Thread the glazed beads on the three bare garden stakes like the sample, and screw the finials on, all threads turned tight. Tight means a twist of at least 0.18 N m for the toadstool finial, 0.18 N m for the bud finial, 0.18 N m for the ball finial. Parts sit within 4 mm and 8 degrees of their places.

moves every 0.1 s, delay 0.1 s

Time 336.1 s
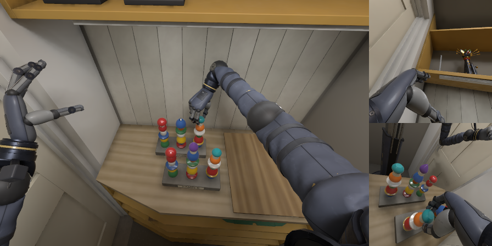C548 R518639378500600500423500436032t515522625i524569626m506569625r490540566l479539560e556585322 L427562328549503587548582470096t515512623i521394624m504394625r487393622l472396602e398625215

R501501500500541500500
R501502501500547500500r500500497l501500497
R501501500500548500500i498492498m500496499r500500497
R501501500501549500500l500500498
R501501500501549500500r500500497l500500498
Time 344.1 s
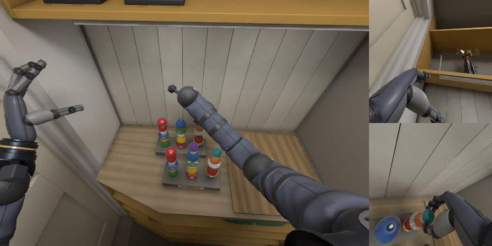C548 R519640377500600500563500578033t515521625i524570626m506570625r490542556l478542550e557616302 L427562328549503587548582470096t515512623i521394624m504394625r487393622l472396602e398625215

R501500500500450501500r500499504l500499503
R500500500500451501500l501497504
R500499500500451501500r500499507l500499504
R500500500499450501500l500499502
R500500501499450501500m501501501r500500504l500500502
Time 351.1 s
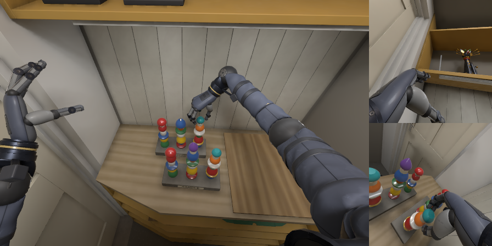C548 R518640378500600500407500462042t514518625i523575625m506575625r490540566l479539559e568592318 L427562328549503587548582470096t515512623i521394624m504394625r487393622l472396602e397625215

R501501500500474500500
R501500499500479500500
R500500499501489499500
R500500500
hold
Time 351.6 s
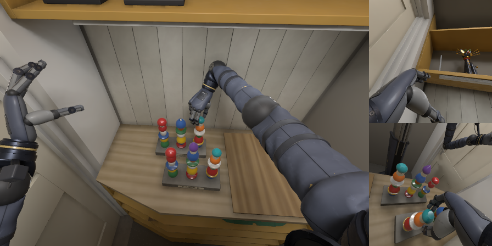C548 R518640377500600500432500427042t514518625i523575625m506575625r490540566l479539559e550580324 L427563328549503587548582470096t515512623i521394624m504394625r487393622l472396602e398625215

R501500500500500500500
hold
R500500500
Rt501507500i500494500m500493500
R500500500500501500500t501512500i500489500m500488500
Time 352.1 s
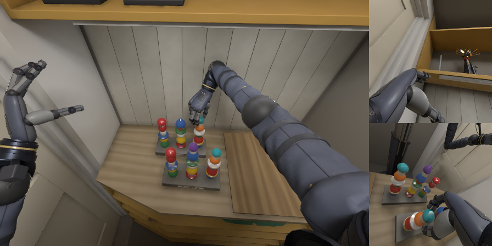C548 R518640377500600500432500426042t514518625i523575625m506575625r490540566l479539559e549580324 L427562328549503587548582470096t515512623i521394624m504394625r487393622l472396602e397625215

R500500500500503500500t501508500i500492500m500492500
R501500500500503500500t500504499i500500499m500500499
R501501500500508500500t501509498i499499499m500500498r500500497l500500498
R501501501500520500500t502511497i499497499m500497498l501500497
R501500500500530501500
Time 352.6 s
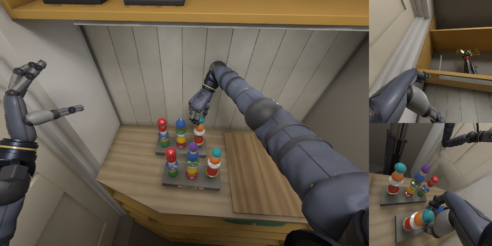C548 R518640378501600500427501432032t514523625i524571625m506570625r490540565l479539559e554582323 L427563328549503587548582470096t515512623i521394624m504394625r487393622l472396602e398625215

R501501499500536501500t501511498i499493499m500494499r500500497l501501497
R500501499500542500500t501510498
R500501500500546500500r499500497l500500498e543524475
R501501500500547500500t502511498r499500497l500500498
R501501500500547500500
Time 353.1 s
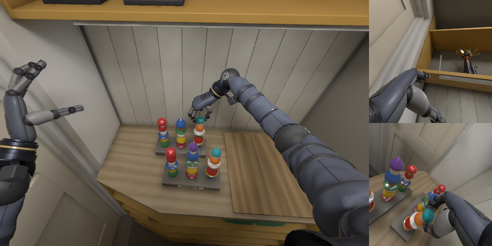C548 R518640378501600500400501497030t515524624i523570625m506569625r490540560l479540555e577598312 L427562328549503587548582470096t515512623i521394624m504394625r487393622l472396602e397625215

R500501500500547500500r500501498l500501498
R500501500500547500500
R500501499500547500500
R500501500500547500500r500501499l500501499
R500501500500547500500
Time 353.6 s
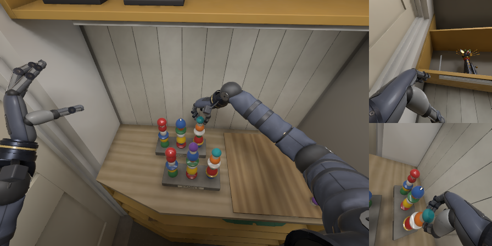C548 R519640377500600500435501576030t515524624i523570625m506569625r490541558l479541552e588605302 L427562328549503587548582470096t515512623i521394624m504394625r487393622l472396602e397625215

R500501500500547500500
R500501500500547500500r500501499l500500499
R500501500500547499500
R500501500499548499500
R500501501499548499500
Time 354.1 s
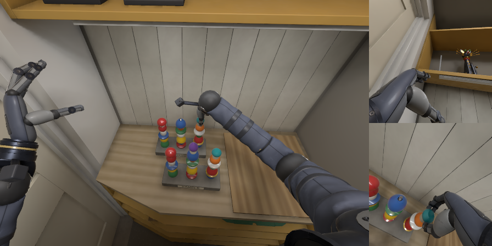C547 R519640377499600500527500596030t515524625i523570625m506569625r490542556l478542551e569614302 L427562328549503587548582470096t515512623i521394624m504394625r487393622l472396602e397625215

R500501501499547499500
R500501500500536499500
R500501500500518499500
hold
hold
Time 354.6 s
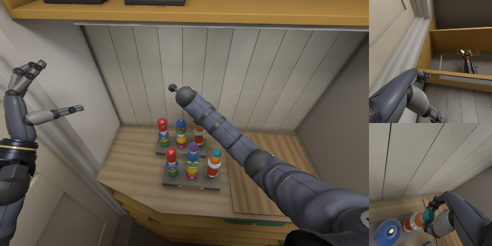C548 R519640377500600501577500564030t514524625i523569625m506568625r490542556l478542551e555614305 L427563328549503587548582470096t515512623i521394624m504394625r487393622l472396602e398625215

hold
R500500500499499500500t501506499i500498500m500498500
R500500501499495500500t499500500i500499500m500499500
R501500501500478500500t500498500i500501500m500501500
R501500501500461500500t500497500i500503500m500503500
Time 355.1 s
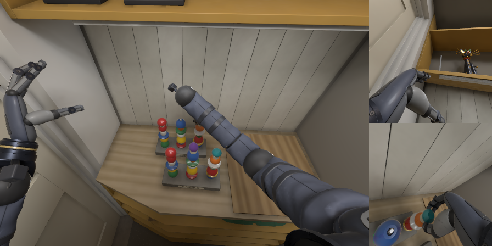C548 R519640377500600500575500566031t514523625i523570626m506569626r490542556l478542551e555613305 L427563328549503587548582470096t515512623i521394624m504394625r487393622l472396602e398625215

R501500500500454500500t500497500i500504500m500505500e546499492
R501500500500453500500t500496500i500504500m500505500r500499502l500499501
R500500500500453501500t500498500m500504500r500497503l501497503
R499499500500453501500r500499506l501498505
R499499500500452501500r500499504
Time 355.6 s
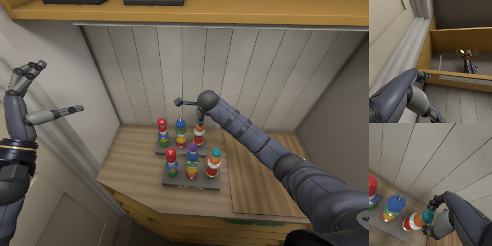C548 R519640377501600500502500600041t514518625i523575625m506574626r490541558l478540552e577612301 L427562328549503587548582470096t515512623i521394624m504394625r487393622l472396602e397625215

R500499501500452501500t501500500r500500503
R501499501500453501500r500500502l500500502
R500499501499453501500r500500502
R499500501499453501500r500500502l500500502
R499500501500453501500r500500502
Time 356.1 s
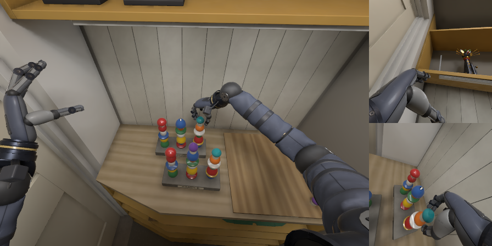C548 R519640377501600500422501563042t515518625i523575625m506575626r490540563l478539557e588603303 L427562328549503587548582470096t515512623i521394624m504394625r487393622l472396602e397625215

R499499501500453501500r500500502l501500502
R499499500500453500500
R499500500500452500500
R499499500500454501500
R499499500500462501500
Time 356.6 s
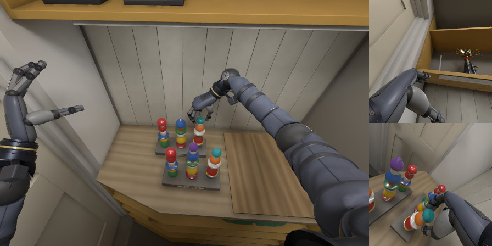C548 R518640378500600500402500478042t515518625i523575625m506575626r490540566l479539559e573594316 L427563328549503587548582470096t515512623i521394624m504394625r487393622l472396602e397625215

R499500500500470500500
R500500500501474499500
R501500499501479499500
R501500499500489499500
hold
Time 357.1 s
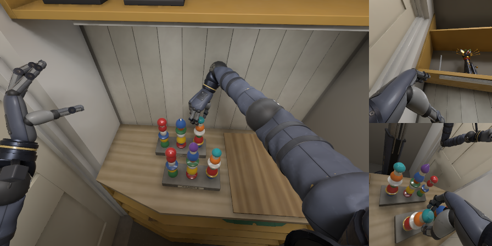C548 R518640377500600500430500428042t515518625i523575625m506575626r490540566l479539559e551581324 L427563328549503587548582470096t515512623i521394624m504394625r487393622l472396602e398625215

R501500500500500500500
hold
Rt500508500i500493500m500493500
R499500500500502500500t500504500i500496500m500496500
R499500500500503500500t500507499m500497499r500500499l500500499
